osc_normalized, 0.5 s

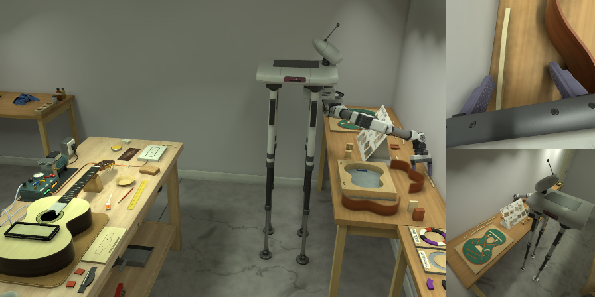R 776 -358 24, 16 -46 -87, -94 -33 0, 86. Base. Camera -17 -2748 1256, -16 89 -43, 99 17 -1

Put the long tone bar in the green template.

[-0.003, -0.001, -0.004, 0.000, 0.000, 0.000, 0.17, 0.000, 0.000, 0.000]
